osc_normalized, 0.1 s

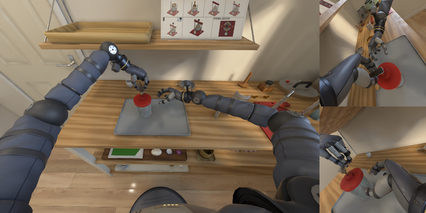R 599 -82 126, 0 89 -46, 100 0 0, 50, tips 15 14 124, 24 80 125, 6 79 125, -10 40 66, -21 39 60. L 623 20 198, 0 0 -100, -12 99 0, 17, tips 14 -29 125, 24 -61 126, 6 -61 125, -11 -43 56, -22 -42 51. Camera 130 -12 555, 68 -10 -72, -15 -99 0

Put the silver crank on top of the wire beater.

[0.000, 0.000, 0.000, 0.000, 0.000, 0.000, -0.05, 0.000, 0.000, 0.000, 0.000, 0.000, 0.000, 0.000, 0.000, 0.000, 0.000, 0.000, 0.000, 0.000, 0.000, 0.000, 0.001, 0.000, -0.008, 0.000, 0.000, 0.000, 0.96, -0.009, 0.059, 0.025, 0.008, -0.034, 0.013, 0.001, -0.025, 0.012, 0.000, 0.000, 0.000, 0.000, 0.000, 0.000]
